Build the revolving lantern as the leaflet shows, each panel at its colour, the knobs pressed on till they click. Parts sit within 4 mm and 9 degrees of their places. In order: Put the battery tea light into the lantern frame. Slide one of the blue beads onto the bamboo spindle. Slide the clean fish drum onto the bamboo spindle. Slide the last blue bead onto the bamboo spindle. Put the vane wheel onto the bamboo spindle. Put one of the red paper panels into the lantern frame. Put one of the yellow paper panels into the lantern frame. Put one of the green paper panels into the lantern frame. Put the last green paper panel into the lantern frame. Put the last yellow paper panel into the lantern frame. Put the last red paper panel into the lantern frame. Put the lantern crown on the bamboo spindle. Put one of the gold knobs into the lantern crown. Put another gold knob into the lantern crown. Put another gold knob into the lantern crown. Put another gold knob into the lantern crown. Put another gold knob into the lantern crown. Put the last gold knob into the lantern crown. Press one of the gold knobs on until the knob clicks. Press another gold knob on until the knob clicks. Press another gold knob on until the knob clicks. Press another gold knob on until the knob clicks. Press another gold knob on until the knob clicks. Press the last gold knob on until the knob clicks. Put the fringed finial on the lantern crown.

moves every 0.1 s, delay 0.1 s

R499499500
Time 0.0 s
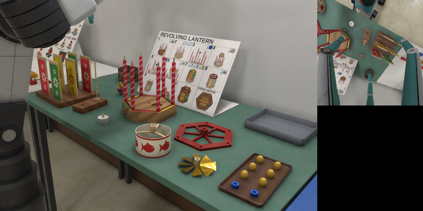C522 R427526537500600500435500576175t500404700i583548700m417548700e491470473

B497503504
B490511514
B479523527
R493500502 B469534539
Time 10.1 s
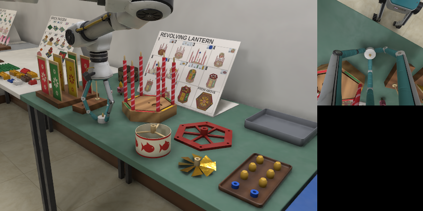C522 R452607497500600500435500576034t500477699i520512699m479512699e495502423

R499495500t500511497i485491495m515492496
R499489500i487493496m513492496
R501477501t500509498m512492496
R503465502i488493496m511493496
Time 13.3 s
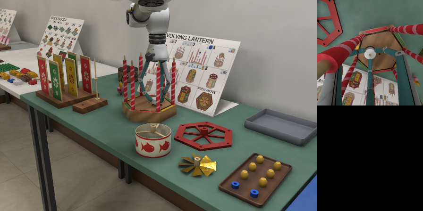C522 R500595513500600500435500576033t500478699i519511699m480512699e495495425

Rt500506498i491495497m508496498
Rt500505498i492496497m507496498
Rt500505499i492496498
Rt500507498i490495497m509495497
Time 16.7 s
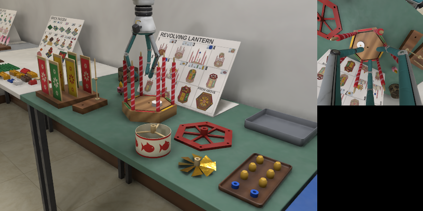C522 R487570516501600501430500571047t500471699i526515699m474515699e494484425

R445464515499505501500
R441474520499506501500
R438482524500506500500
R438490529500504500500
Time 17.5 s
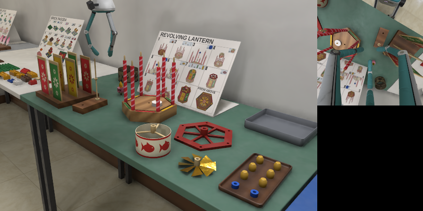C522 R450556531500600500435500576047t500471699i526515699m474515699e487476447

R473504519
R485503510
hold
hold
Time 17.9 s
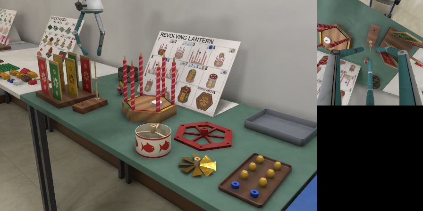C522 R440557539500600500435500576047t500471699i526515699m474515699e482476457

hold
R499499499500499500500
hold
hold
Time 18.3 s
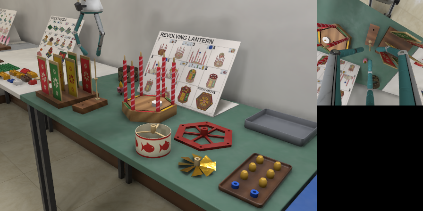C522 R440558539500600500435500576047t500471699i526515699m474515699e482476458

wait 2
R499505499t500504500i495497500m504498500
R499513499t500510500i491494500m509495500
R499526499t500501500i497498500m503499500
R498536500t500506499i492495498m508495498
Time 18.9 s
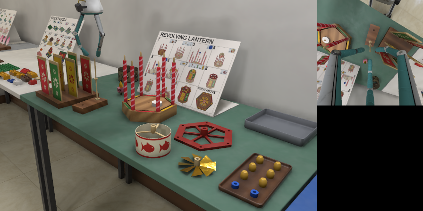C522 R440559539500600500435500576037t500475699i521512699m478513699e482477458

R498544500t500503500i497499500m502499500
R498546500t500503501m503498501e501523503
R499546499t500498501i502501501m498501501
R499542499t500504499i494496498m506497498
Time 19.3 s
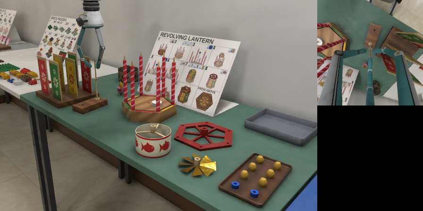C522 R440572539500600500435500576027t500480699i516509699m483510699e482484459

R498534499t500502500i499500500m501499500
R498523500t500504499i496498499m504498499
R499513500t500500501i503502501m498501501
hold
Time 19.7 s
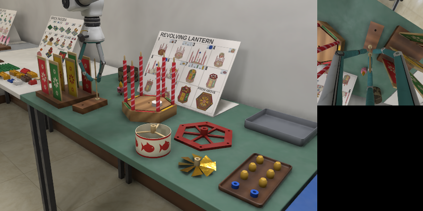C522 R440585539500600500435500576021t500482699i514508699m485508699e482490460

hold
hold
hold
Rt500506500i497498501m503498501
hold
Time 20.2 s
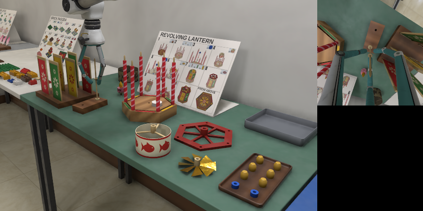C522 R440586539500600500435500576024t500482700i516509699m484509699e482491460

Rt500506500i496497500m504498500
Rt500502499
Rt500506498i492496497m508496497
Rt500501500i498499500m502499500
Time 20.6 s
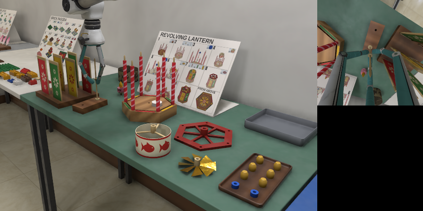C522 R440586539500600500435500576012t500489699i512506699m488507699e482491460

R498495499t500502500i497499499m503498499
R498489500t500497501i502501501m498501501
R499481500
R500475500
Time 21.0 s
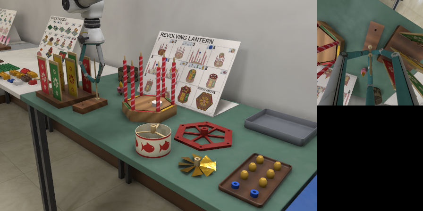C522 R440585539500600500435500576007t500490699i509505699m491505699e482490460

R506470499e504484492
R515467498e506483488
R529464496500499500500e509481481
R544463495500498500500
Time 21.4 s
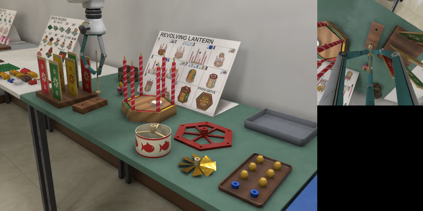C522 R443575538500600500435500576009t500489699i509506699m490506699e483486458

R555463492
R561465489500498500500
R564468485
R564472479500500500500e513492465
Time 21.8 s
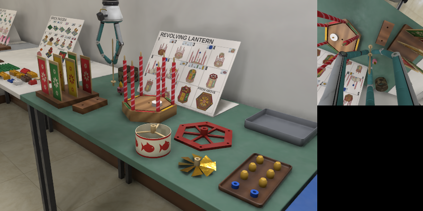C522 R461564536500600501433499574009t500489699i509506699m490506699e487481449

R563480472e513495462
R562489466499502499500e513497458
R556502465499502499500
R548515468500502499500
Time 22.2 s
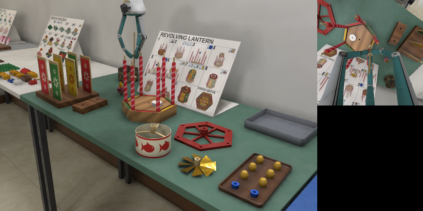C522 R479558528499600500433499575009t500489699i509506699m490506699e491479436

R533525476
R518534486
R506535494
R500531498
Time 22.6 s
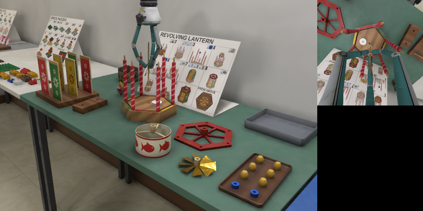C522 R493567519500600501435499576009t500489699i509506699m490506699e494483427

R498522499
R498512499
hold
hold
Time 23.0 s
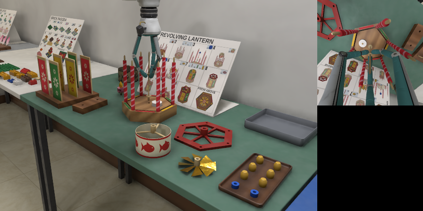C522 R493574518500600500435500576009t500489699i509506699m490506699e494487427

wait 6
R499499500
hold
R499500500
R499501499
R499502499
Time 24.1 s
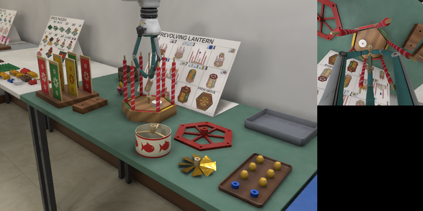C522 R493574519500600500435500576009t500489699i509506699m490506699e494487427

R499503499
R499504500
R499506500e500502501
R499508500e500502502
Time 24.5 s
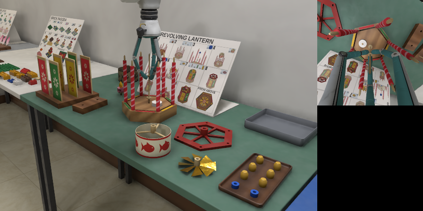C522 R493576519500600500435500576009t500489699i509506699m490506699e494488427

R499510500e500503502
R499510499e500504501
R499509499
hold
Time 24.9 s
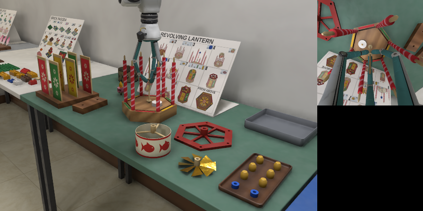C522 R493579519500600500435500576009t500489699i509506699m490506699e494488428

R498503500
hold
hold
hold
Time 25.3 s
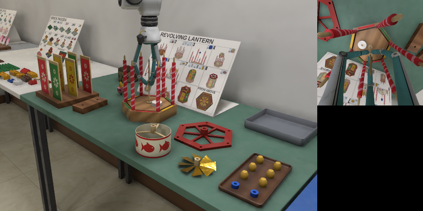C522 R493581519500600500435500576009t500489699i509506699m490506699e494489428

R499498500t500497500i503502500m497502500
R499497500t500491500i508504500m492504500
Rt500486500i512507500m488507500
hold
hold
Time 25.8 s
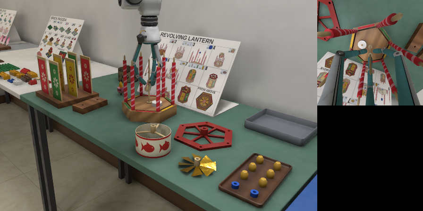C522 R493581519500600500435500576027t500480699i517510699m483510699e494489428

R499497499
R499491499
R499482499
R498465500
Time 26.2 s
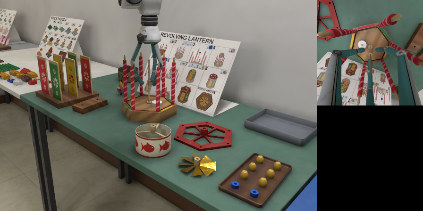C522 R493580519500600500435500576039t500474699i522513699m478513699e494489428

R498451500
R498442500
R499441498e499476496
R502450492
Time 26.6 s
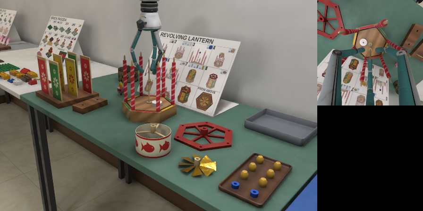C522 R493567519500600501435499576039t500474699i522513699m478513699e494484426

R507461484499500500500
R515474467
R522484452499499500500
R527496440
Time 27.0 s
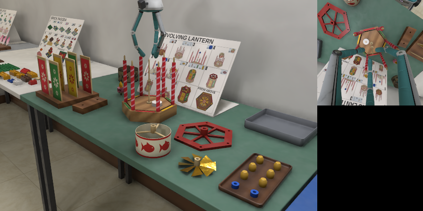C522 R495554516500600500435500576039t500474699i522513699m478513699e494478422

R528505435500499500500e502511439
R528515435e499513438
R528521436
R527525437
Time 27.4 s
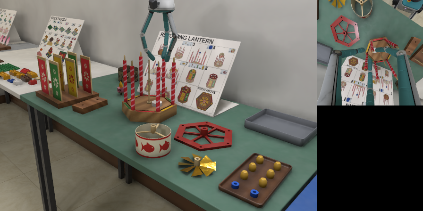C522 R505554494500600500434500575039t500474699i522513699m478513699e495481402

R528527437
R528528438
R528528438
R528528439
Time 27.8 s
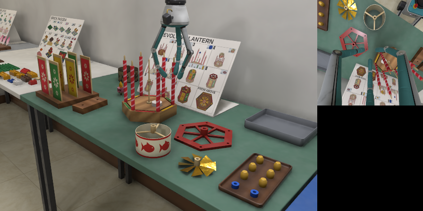C522 R514563473500600500434499575039t500474699i522513699m478513699e492488384

R528528439499501500500
R528528439
R528529438
R528529438
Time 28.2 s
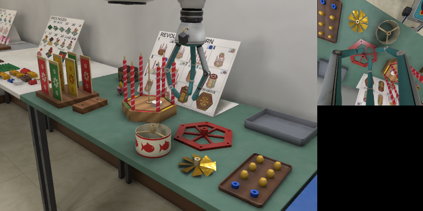C522 R523572453499600500434499575039t500474699i522513699m478513699e486493369

R528529438
R528529439
R528529439e485506477
R528529439
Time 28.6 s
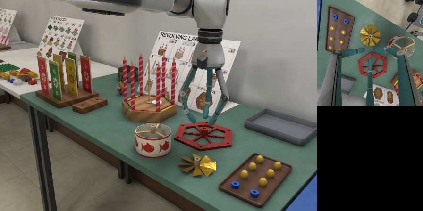C522 R533582433499600500435500576039t500474699i522513699m478513699e480495358

R527529439500501499500
R526529442
R524529447
R518525458
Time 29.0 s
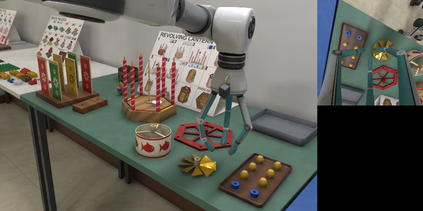C522 R542593413499600500435499576039t500474699i522513699m478513699e476496352

R513518472
R506510485
hold
hold
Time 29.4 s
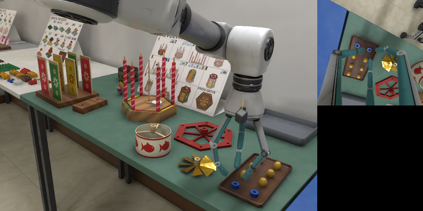C522 R547600402500600500435500576039t500474699i522513699m478513699e475496351

hold
hold
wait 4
R498508501t500505500i496498500m504498500
R498517501
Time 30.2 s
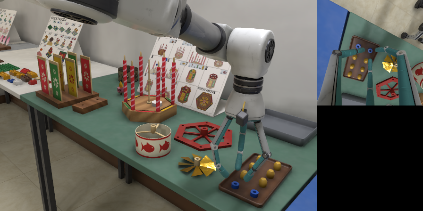C522 R547600401500600500435500576039t500474699i522513699m478513699e475496351

R498522501t500505500i496498500m504498500
R498519501
R498512500t500506498i493496498m507496498
Rt500501500i499499500m501499500
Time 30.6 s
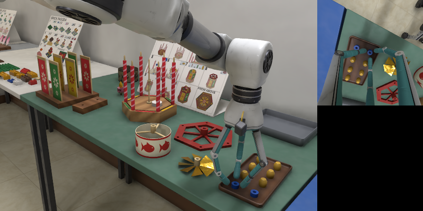C522 R547607402500600500435500576028t500480699i518511699m482511699e477496353

Rt500504499i495497499m505497499
Rt500497501i503501501m497501501
Rm498501501
hold
